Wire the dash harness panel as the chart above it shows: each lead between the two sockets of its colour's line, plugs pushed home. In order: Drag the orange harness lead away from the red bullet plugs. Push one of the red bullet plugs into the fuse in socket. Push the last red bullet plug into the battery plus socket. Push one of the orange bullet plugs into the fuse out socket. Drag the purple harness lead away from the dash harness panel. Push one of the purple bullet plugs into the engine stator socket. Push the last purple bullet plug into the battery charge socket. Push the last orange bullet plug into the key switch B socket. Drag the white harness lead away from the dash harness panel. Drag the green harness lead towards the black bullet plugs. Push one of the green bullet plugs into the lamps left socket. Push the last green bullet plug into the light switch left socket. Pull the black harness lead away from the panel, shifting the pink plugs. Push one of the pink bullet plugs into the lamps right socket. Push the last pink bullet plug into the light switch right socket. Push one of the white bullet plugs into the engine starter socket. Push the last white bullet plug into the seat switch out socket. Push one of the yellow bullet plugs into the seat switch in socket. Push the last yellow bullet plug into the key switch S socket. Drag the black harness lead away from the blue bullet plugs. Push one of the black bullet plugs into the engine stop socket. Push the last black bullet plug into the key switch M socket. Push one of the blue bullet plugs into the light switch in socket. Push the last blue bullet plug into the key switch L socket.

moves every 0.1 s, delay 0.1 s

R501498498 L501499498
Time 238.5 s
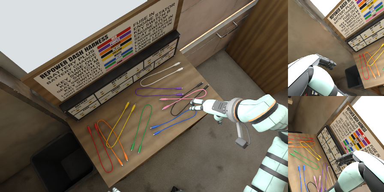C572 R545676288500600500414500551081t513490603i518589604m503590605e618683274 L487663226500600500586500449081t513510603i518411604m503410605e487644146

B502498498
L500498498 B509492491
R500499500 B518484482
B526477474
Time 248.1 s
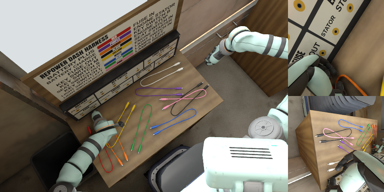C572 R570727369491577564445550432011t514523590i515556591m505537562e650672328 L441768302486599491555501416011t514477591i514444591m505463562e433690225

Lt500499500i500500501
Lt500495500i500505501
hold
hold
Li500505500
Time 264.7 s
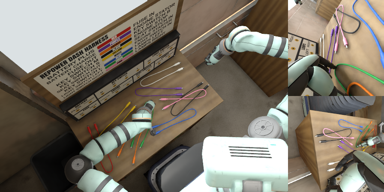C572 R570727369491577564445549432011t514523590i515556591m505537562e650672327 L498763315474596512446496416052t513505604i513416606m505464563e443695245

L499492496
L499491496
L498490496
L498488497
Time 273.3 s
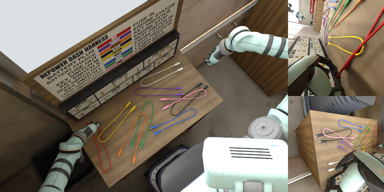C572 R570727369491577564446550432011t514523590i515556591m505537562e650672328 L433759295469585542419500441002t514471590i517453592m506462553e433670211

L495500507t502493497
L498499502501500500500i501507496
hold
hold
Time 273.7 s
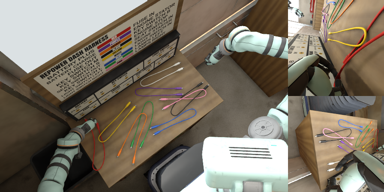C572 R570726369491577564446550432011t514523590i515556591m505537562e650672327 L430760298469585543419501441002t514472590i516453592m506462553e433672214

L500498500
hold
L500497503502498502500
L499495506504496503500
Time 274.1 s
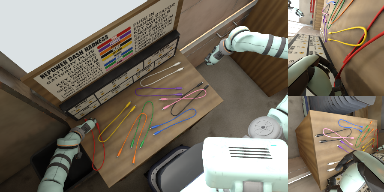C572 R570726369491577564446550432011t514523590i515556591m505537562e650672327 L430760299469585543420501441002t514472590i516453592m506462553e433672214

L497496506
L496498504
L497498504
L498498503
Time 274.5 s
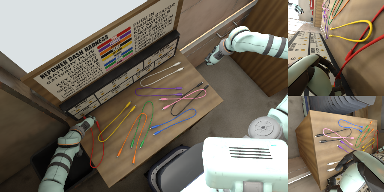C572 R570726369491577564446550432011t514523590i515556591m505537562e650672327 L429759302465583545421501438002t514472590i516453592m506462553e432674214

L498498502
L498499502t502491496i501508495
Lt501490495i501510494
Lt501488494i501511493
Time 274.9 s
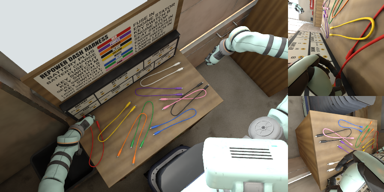C572 R570726369491577564445550432011t514523590i515556591m505537562e650672328 L428759303466583545421501438002t516472590i517453591m506462553e432674216

Lt501486493i501512492
Lt501485492i501514491
Lt501483490i502515489
L498498502t502483490
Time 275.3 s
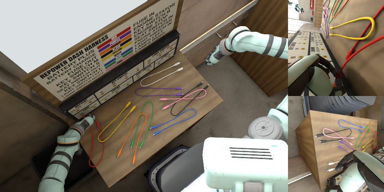C572 R570726369491577564445550432011t514523590i515556591m505537562e650672328 L428759303466583545421501438002t516472590i516453591m506462553e432674216

L497498503
L496499503
L495499503
L494499503
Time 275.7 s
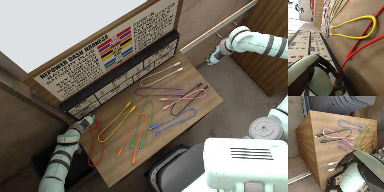C572 R570726369491577564445550432011t514523590i515556591m505537562e650672328 L428759304466583545421501438002t517472590i516453591m506462553e433674217

L494499503
L494499504
L494499504
L494500505
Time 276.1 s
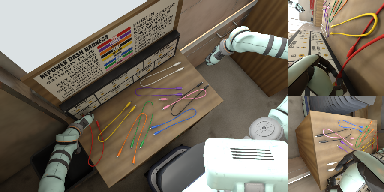C572 R570726368491577564445550432011t514523590i515556591m505537562e649672328 L427758304466583545421501438002t519472590i516453590m506462553e433674218

L494500505t498482490i503514492
hold
hold
hold
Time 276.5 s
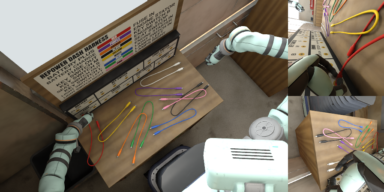C572 R570726369491577564445550432011t514523590i515556591m505537562e649672328 L427758305466583545421501438002t519472591i516453590m506462553e433674219

hold
L497500500t498491495i501508496
L498500499t499500500i500501500
L498500499t500501500i500499500
L499499498t501502500i500498500
L502496495t501503500i500498500
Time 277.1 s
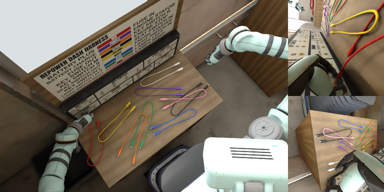C572 R570727369491577564445549432011t514523590i515556591m505537562e649672328 L426759305466582545421501438003t518473591i516452591m506462553e433674218

L506491491t500503500i499497500
L511483485t498504500i499494500m500501504
L517478481500503500500t497502500i499494501m500502506
L525486485501513501500t497501500m500502506
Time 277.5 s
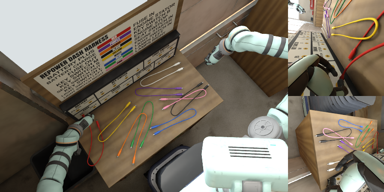C572 R570726369491577564446550432011t514523590i515556591m505537562e650672327 L429755302465582545422501438008t518476591i515449591m506462553e433670214

L529499491503521502500m500500505
L521513496502518502500t498500500m500500504
L511522499501510501500
L505520499501504500500
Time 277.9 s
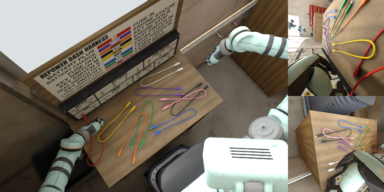C572 R570726369491577564445550432011t514523590i515556591m505537562e650672328 L439754298474580554410500457010t515477591i514445592m506464560e433670211

L502512498
L501505498
hold
hold
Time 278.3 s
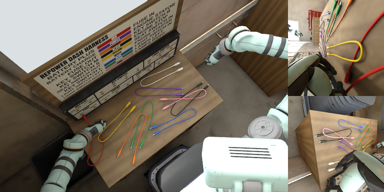C572 R570726369491577564446550432011t514523590i515556591m505537562e650672327 L441761298476580556408500461010t514477590i514445592m506464562e432676212

hold
L501503499500501499500
L502507499501501498500
L502509499
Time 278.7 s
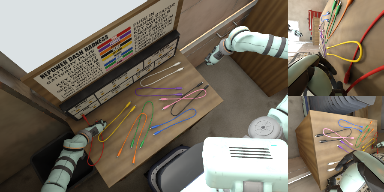C572 R570726369491577564446550432011t514523590i515556591m505537562e650672328 L441761298476580556408500461010t514477590i514445592m506464562e431676212

L502510499
L501509499
L500506499
L500504499
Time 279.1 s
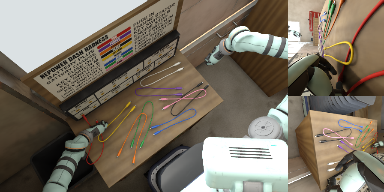C572 R570726369491577564446550432011t514523590i515556591m505537562e650672328 L441766298478580556408502462010t514477590i514445592m506464562e431681212

L501503499t501501500
hold
L500500499t502501500
hold
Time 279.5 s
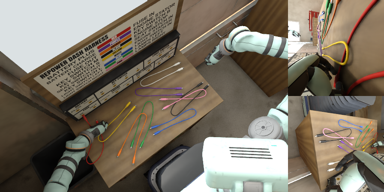C572 R570726369491577564445550432011t514523590i515556591m505537562e650672328 L441768298478580556408502461010t513477590i514445591m506464562e431682213

hold
Lt502495500i501505500
L500501499t501495500
hold
Li500505500
hold
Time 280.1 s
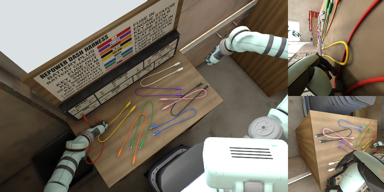C572 R570726369491577564445549432011t514523590i515556591m505537562e650672328 L442768298478580556408502461006t513474590i515448591m506464562e431682213

Lt501498500i500505500
Lt501498500i500505500
Lt501497500
Lt501500500i500501500
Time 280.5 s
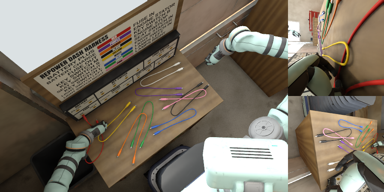C572 R570727369491577564445549432011t514523590i515556591m505537562e650672328 L442768298478580556408502461003t513473591i515451591m506464562e431682213

Lt502496498i501504498m500500499
Lt502493497i501507497m500500497
Lt502493497i501507497
Lt502493497m500500497
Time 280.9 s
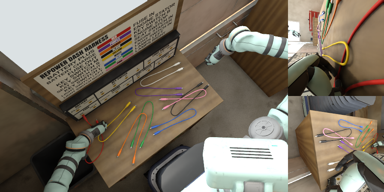C572 R570727369491577564445549432011t514523590i515556591m505537562e650672328 L442768298478580556408502461001t514472590i515452591m506464561e431682213

Lm500500497
Lt502491496i502508496
L500497499t503486492i503513492m500500497
L500492499t503483490i503516490
L500483499t503484491i502515491m500500498
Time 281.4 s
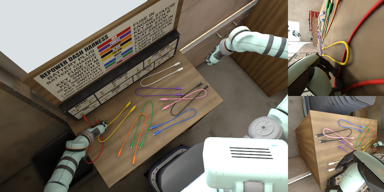C572 R570727369491577564445549432011t514523590i515556591m505537562e650672328 L442768298478580556408502461001t514472590i516452591m506464556e431682213

L500474498500499499500t502489494i502511494m500500498
L499464498501497499500t502491496i501508496
L498458496502494498500m500499498
L494461491501491493500t502490495i502509495
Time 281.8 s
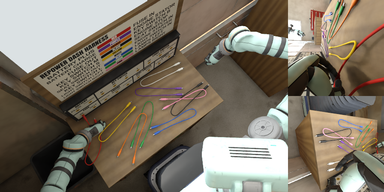C572 R570726369491577564446550432011t514523590i515556591m505537562e650672327 L441759297478580556408503460001t514472591i516453592m506464554e432674210

L489467488500489489500t502488494i502511494m500499499
L485472492500490488500t502487493i502512492
L483477499500492488500t502486492i501513491e503491497
L485486508500495492500t503486493e501496509
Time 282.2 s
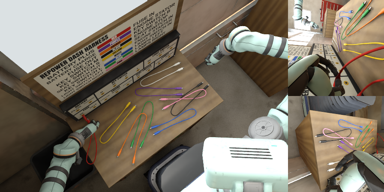C572 R570726369491577564445550432011t514523590i515556591m505537562e650672328 L437742294480582554417515446001t514471590i517453592m506463552e434666201

L487494514t502491496i502509495e500500516
L490497512i502508495
L494498508
L498498503501499500500
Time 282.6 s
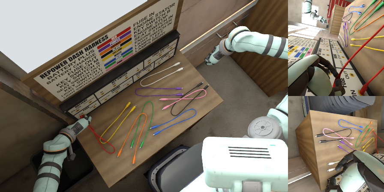C572 R570727369491577563446550432011t514523590i515556591m505537562e650672328 L431739298484584553421521443001t515472591i516453592m506463552e434665206

hold
hold
hold
hold
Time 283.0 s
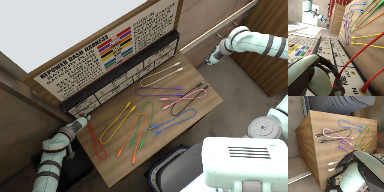C572 R570726369491577564446550432011t514523590i515556591m505537562e650672327 L430739299483583553421521442001t515471591i517453592m506463552e434665206

hold
L500496501497500498500
L499493503494501496500
L499494504e501499511
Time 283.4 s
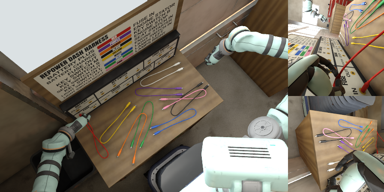C572 R570726369491577564446550432011t514523590i515556591m505537562e650672327 L430739300484584552421521442001t515471591i517453592m506463552e434665207

L499497503498500499500e499504504
L497498502e499504503
L498499501e500501506
L499499501e500501505
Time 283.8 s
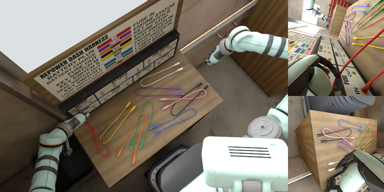C572 R570726369491577564445549432011t514523590i515556591m505537562e650672327 L429738301487587548422521441001t515471591i517453592m506463552e434664210

L499498502
hold
Lt502490495i501510494
Lt502488494i501511493
